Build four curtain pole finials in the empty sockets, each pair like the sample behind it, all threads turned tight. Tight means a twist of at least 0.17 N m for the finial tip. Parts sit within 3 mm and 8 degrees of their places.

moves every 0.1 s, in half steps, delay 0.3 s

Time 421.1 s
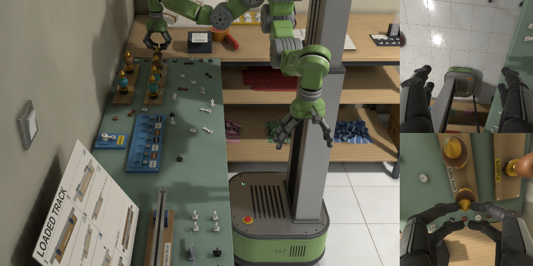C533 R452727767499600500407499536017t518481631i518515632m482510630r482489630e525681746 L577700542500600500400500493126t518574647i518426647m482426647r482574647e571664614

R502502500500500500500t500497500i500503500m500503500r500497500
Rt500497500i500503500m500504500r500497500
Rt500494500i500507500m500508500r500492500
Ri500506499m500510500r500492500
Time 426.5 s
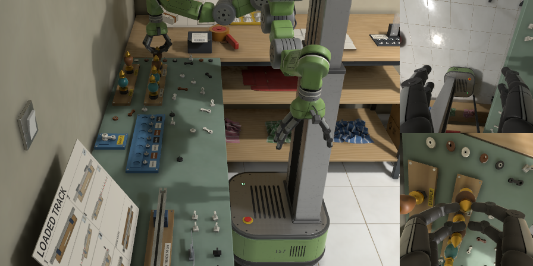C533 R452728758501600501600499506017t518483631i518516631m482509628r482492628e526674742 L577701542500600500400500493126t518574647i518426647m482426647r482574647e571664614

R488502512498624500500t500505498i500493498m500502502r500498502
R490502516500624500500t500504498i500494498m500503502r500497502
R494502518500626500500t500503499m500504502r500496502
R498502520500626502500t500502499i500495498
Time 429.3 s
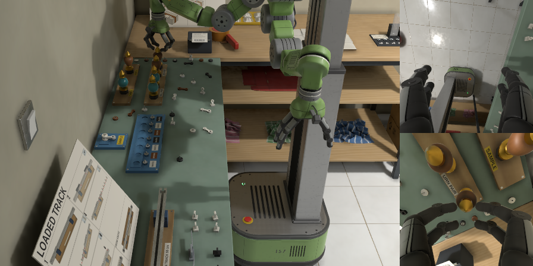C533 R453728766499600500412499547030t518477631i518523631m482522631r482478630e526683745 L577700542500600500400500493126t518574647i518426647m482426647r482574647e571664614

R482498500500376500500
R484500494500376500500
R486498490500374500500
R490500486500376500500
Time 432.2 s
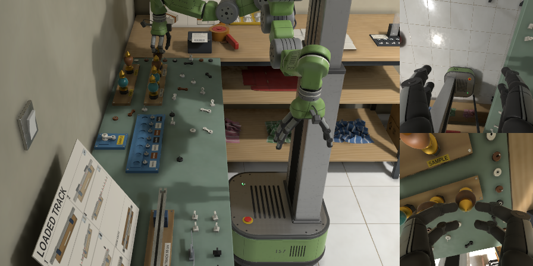C533 R456728761500600501526499596023t518481631i518520631m482520631r482480630e530673742 L577700542500600500400500493126t518574647i518426647m482426647r482574647e571664614

R500500500500508500500t500501498i500496497m500496498r500503498
R498500494500548500500i500496497
R494500488500594500500t500504499i500495498m500496498r500504499
R490500486500620500500
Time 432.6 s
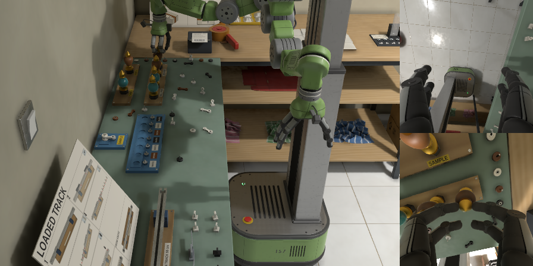C533 R456728761500600501527499596020t518481630i518516631m482515630r482485630e530673742 L577701542500600500400500493126t518574647i518426647m482426647r482574647e571664614

R488500488500624500500t500505499i500494498m500497499r500504499
R486500492500624500500i500492498m500496499r500504499
R484500496500624500500t500506498i500491497m500496499r500504498
R482502500500626502500t500507497i500489496m500496498r500504498
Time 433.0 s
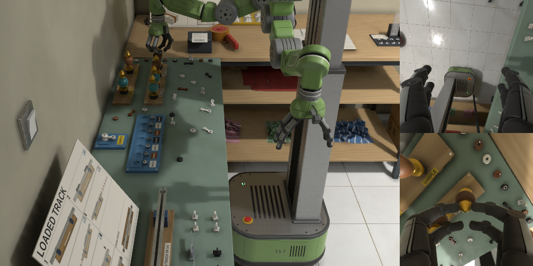C533 R454728759501600501581499559018t518482630i518516630m482511628r482488629e528674742 L577700542500600500400500493126t518574647i518426647m482426647r482574647e571664614

R482502504500626502500t500508497i500488495m500496498r500504498
R484502508498626500500t500507497i500489496m500498500r500502500
R488502514498624500500t500506498i500491497m500500501r500500501
R490502516500624500500t500505498i500492497m500502501r500498501
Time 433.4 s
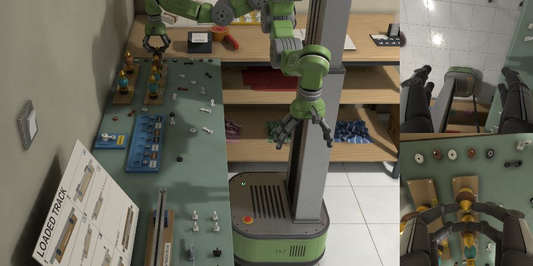C533 R450728758501600500596500474017t518483631i518516630m482507627r482492627e524676742 L577701542500600500400500493126t518574647i518426647m482426647r482574647e571664614

R494502518500624500500t500503498i500494497m500503501r500497501
R498504520500626500500i500495498m500503501r500496501
R502504522500626500500t500502499m500503502r500497502
R506502522500624500500i500496499m500503502r500497502
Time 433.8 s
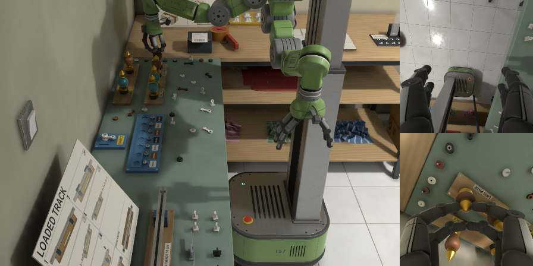C533 R447728760501600499540499408017t518483631i518516631m482508628r482492628e521676744 L577701542500600500400500493126t518574647i518426647m482426647r482574647e571664614

R510502520500624500500i500495499m500501501r500499501
R514502518500624500500t500503499
R518502514500624500500i500494498m500499499r500501499
R520502510502626500500t500504499m500498499r500502499
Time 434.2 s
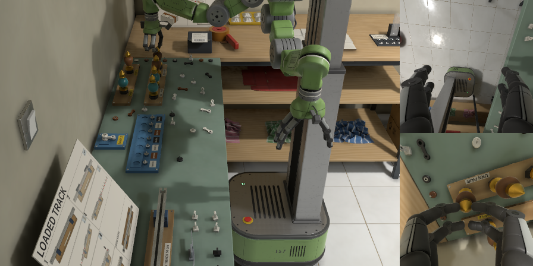C533 R447728764500600499453499412017t518483631i518516631m482511630r482488630e521678746 L577701542500600500400500493126t518574647i518426647m482426647r482574647e571664614

R522502506502626500500
R522502502500624500500t500504498i500493497
R522504500500616500500t500503499i500495498
R514504500500576500500t500501499i500498499
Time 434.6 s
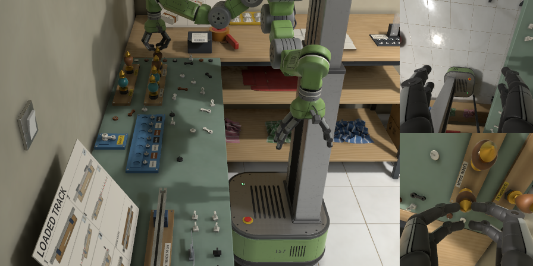C533 R450728766499600500402500482017t518483631i518516631m482510629r482489629e524681746 L577700542500600500400500493126t518574647i518426647m482426647r482574647e571664614

R508502500t500499500i500501500m500501500r500499500
Rt500498500m500502500r500498500
Rt500497500i500502500m500503500r500497500
R502502502500500500500t500497500i500503500m500504500r500496500
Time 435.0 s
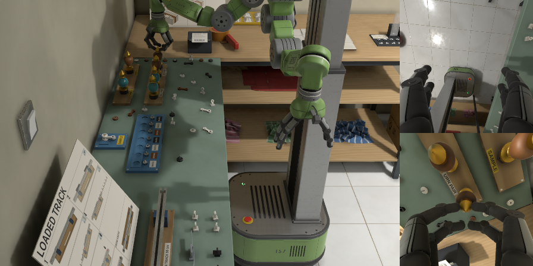C533 R453728766499600500412499547017t518483631i518516631m482509629r482490629e526683745 L577701542500600500400500493126t518574647i518426647m482426647r482574647e571664614

Rt500495500i500506500m500508501r500492501
Rt500497500i500507500m500510501r500491501
Ri500504500m500508501r500492501
Ri500501500m500505501r500495501
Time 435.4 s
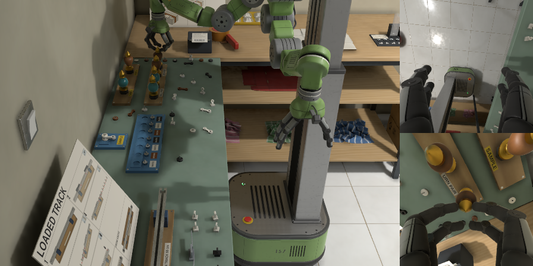C533 R454728766499600500412499548023t518479631i518518631m482513629r482487629e526683745 L577700542500600500400500493126t518574647i518426647m482426647r482574647e571664614

hold
hold
R500498500500492500500t500501500
R494498502500450500500
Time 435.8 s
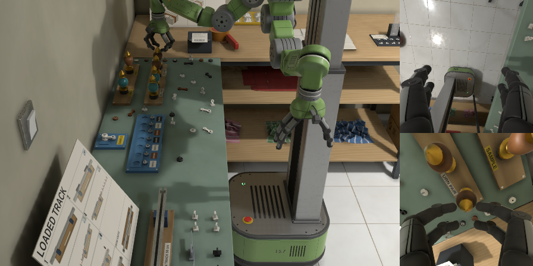C533 R454728766499600500412499548030t518477631i518523631m482522630r482478630e526683745 L577700542500600500400500493126t518574647i518426647m482426647r482574647e571664614

R488498504500404500500
R484498502500380500500
R482498500500376500500
R484498494500376500500
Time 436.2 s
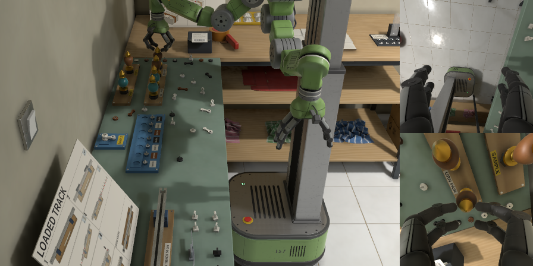C533 R452728767500600500401500515029t518478631i518523631m482522630r482478630e525682746 L577700542500600500400500493126t518574647i518426647m482426647r482574647e571664614

R486498490500376502500
R490500488500376502500
R492500486500374500500
R496498482500374500500
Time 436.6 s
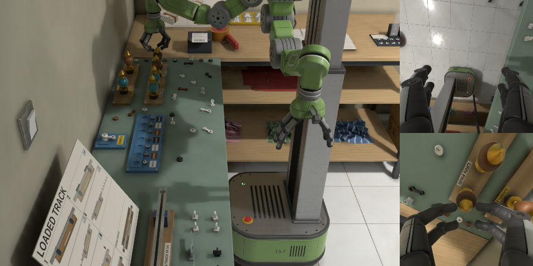C533 R448728765500600500426500432029t518478631i518523631m482522630r482478630e522679746 L577700542500600500400500493126t518574647i518426647m482426647r482574647e571664614

R500498482500376500500
R504500482500376500500
R508498484500376500500
R512498484500376500500
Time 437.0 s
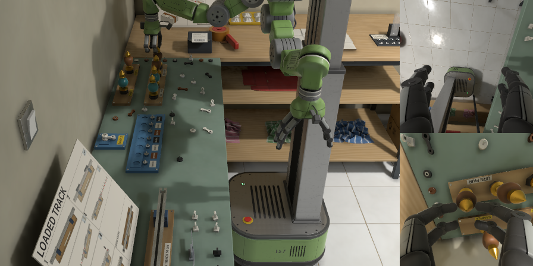C533 R447728762500600499496499400029t518478631i518523631m482522630r482478630e521677745 L577700542500600500400500493126t518574647i518426647m482426647r482574647e571664614

R516498488500376500500
R518500492500376500500
R520500494500376500500
R520500498500374500500
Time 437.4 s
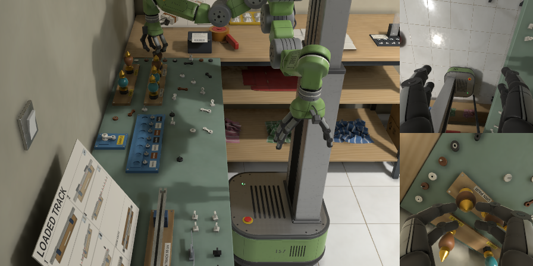C533 R449728759501600500582499443029t518478631i518523631m482522630r482478630e523676743 L577700542500600500400500493126t518574647i518426647m482426647r482574647e571664614

R520500502500374500500
R520500508500376500500
R518498512500376500500
R516498514500376498500
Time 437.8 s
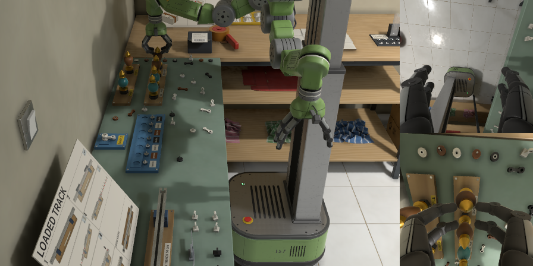C533 R453728758501600501595499530029t518478631i518523631m482522630r482478630e527676742 L577701542500600500400500493126t518574647i518426647m482426647r482574647e571664614

R512498516500384500500
R506500512500424500500
hold
hold
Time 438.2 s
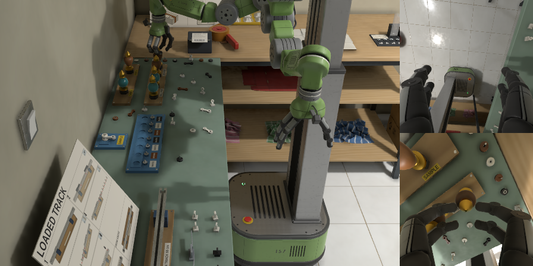C533 R455728761500600501538499592029t518478631i518523631m482522630r482478630e530674742 L577700542500600500400500493126t518574647i518426647m482426647r482574647e571664614

hold
Rt500503500i500497500m500497500r500503500
Rt500505500i500495500m500495500r500505500
Ri500495500
Rt500503500i500495500m500495500r500505500
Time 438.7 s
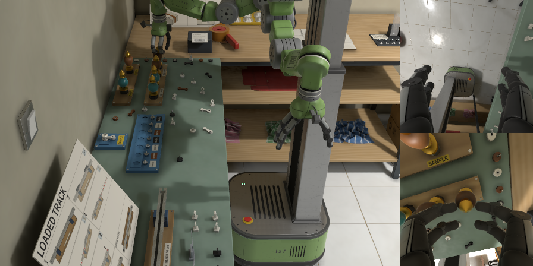C533 R456728761500600501526499597029t518478631i518523631m482522630r482478630e530673742 L577700542500600500400500493126t518574647i518426647m482426647r482574647e571664614

Rt501500500i500495500m500496500r500505500
Rt500500499i500496498m500497499r500503499
R502498500500508500500t500501498i500495497m500497498r500503498
R498500494500550500500t500505498i500494497m500495498r500504498
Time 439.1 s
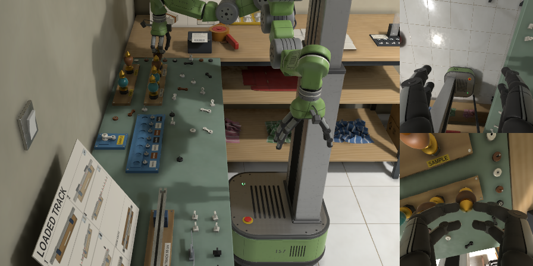C533 R456728761500600501526499596020t518482631i518518631m482516630r482483630e530673742 L577700542500600500400500493126t518574647i518426647m482426647r482574647e571664614

R494500488500594500500i500495498
R490500486498618500500r500503499
R488500488500624500500i500494498m500498499r500503499
R486500492500626500500t500505498i500493497m500498499
